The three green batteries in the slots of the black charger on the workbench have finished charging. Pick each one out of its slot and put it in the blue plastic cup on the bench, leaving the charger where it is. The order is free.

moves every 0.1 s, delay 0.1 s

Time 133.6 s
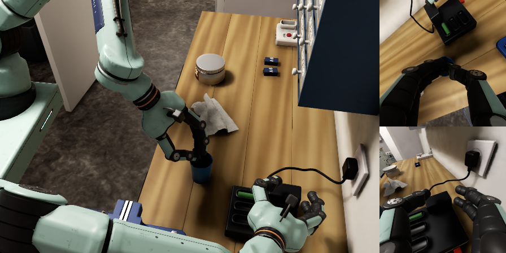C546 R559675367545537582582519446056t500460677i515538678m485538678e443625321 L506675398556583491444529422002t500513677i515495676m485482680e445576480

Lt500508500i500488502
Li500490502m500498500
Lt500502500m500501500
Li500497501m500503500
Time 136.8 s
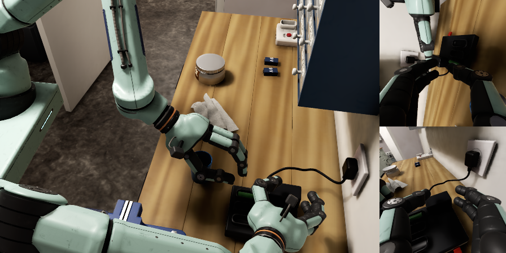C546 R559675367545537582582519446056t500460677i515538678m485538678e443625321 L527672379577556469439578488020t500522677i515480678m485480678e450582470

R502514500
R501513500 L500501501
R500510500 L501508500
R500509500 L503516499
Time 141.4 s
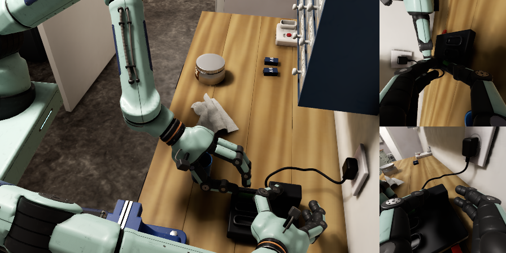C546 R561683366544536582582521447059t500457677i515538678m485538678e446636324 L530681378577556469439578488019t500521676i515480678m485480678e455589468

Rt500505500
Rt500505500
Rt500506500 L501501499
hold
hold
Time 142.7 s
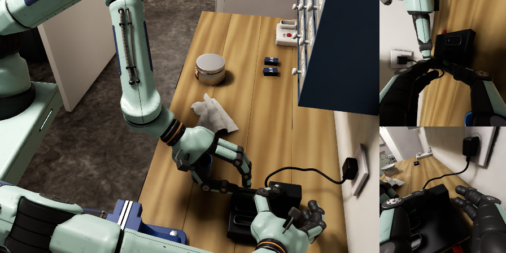C546 R561683366544535583582522447057t500459676i515538678m485538678e446637324 L530681378577556469439578488019t500521676i515480678m485480678e455590468

R502515499 L500505500
R501515499 L501506500
R501516499t500508500 L502506500
R500516499 L505505499
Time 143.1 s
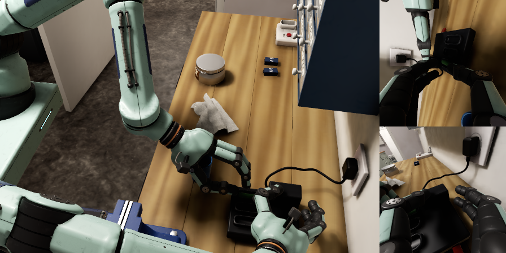C546 R561683366544535583582523447057t500459676i515538678m485538678e446637325 L530683379578555471439578486019t500521676i515480678m485480678e456591467

L507503498
R500517500 L508503499t500502501
L509503499500499500500t500503502
Rt500506499
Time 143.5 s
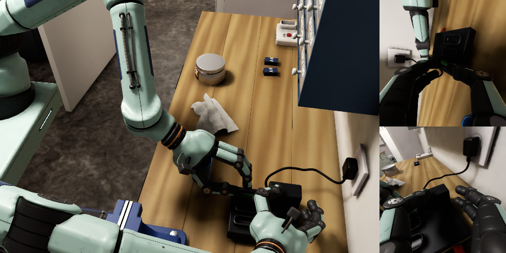C546 R560683366544535583582523447055t500461677i515538678m485538678e446636324 L531683378578556471439578486018t500520675i515480678m485480678e456592466

R501518499t500505499 Lt500504502
hold
Rt500504499 Lt500504502
Rt500503499 L508504499t500504502
R500518499 L509504498t500505502
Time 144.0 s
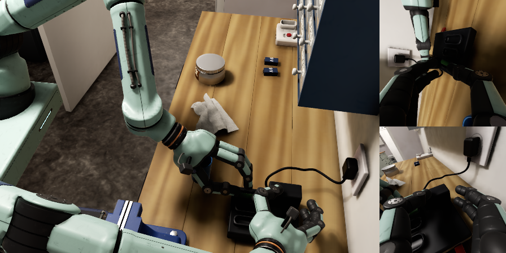C546 R560683366544535583582523447054t500462676i515538678m485538678e446636324 L531683378577556471438578486018t500521676i515480678m485480678e456591466

R499518499 L511504498
R498518499t500501500 L511503498
L511502499t500504502
Rt500498501 L511501499
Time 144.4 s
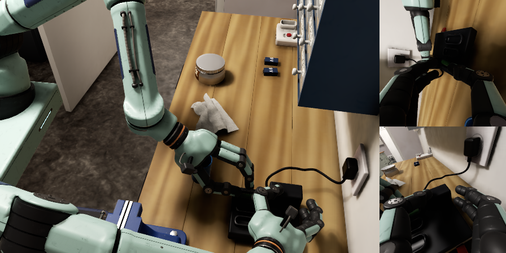C546 R560683367545534583582522447051t500464675i515538678m485538678e445635323 L532683378577557471438577486020t500523676i515480678m485480678e456592466

Rt500497501 L510500499
Rt500496501 L510500499t500501502
R498519499t500496501 L509500499
Rt500495501 L509500499t500498501
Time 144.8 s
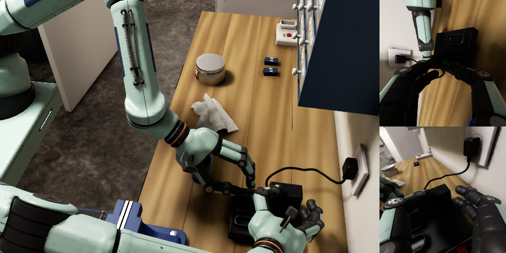C546 R560683366545534583581522446052t500464676i515538678m485538678e445635323 L533682378577557471438577486024t500527678i515480678m485480678e456591466

L509500498t500496500
Rt500494502 L509500498t500494499
Rt500493502 L509500498t500493498
Rt500492502 L509499498t500491498
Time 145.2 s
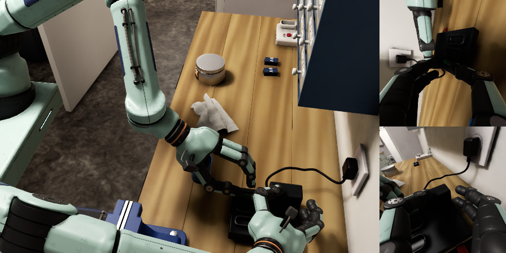C546 R560683366545534582581522446052t500463676i515538678m485538678e445634322 L533681378577557471437577487026t500528679i515480678m485480678e456590467

Lt500490498
Rt500492501 Lt500489497
Rt500491501 Lt500488497
Lt500487496
R497518500t500491501 L509498498t500486496
Rt500491501 Lt500485496
Lt500484495
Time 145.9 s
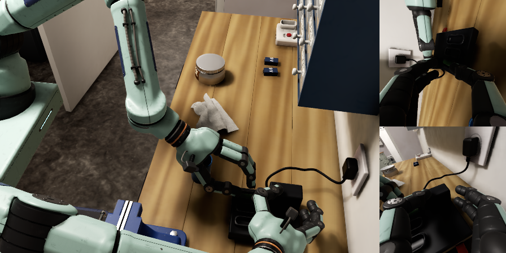C546 R560683366545534582581522446055t500461676i515538678m485538678e445634322 L533681378576558471437577487025t500527678i515480678m485480678e455590466

Rt500491501 L509497499
L510496499t500483495
Lt500483495
hold
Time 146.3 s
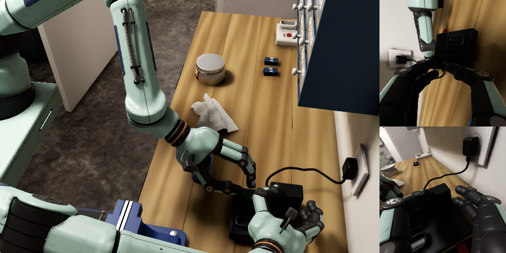C546 R560683366545535582581522446056t500459676i515538678m485538678e445634322 L533680378577558471437577487018t500521676i515480678m485480678e455590466

hold
Lt500501501
Lt500509504
Rt500494501 L504505500500500500500t500513506
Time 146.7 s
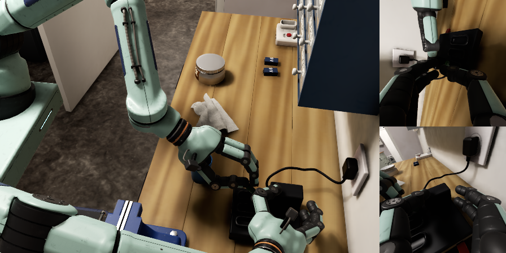C546 R560683366545535582581522446057t500459676i515538678m485538678e445634322 L534679378578556471439578486002t500504669i515480678m485480678e455590466

Lt500517507
Rt500494502 Lt500519508
Lt500520508
R499518501 Lt500519508
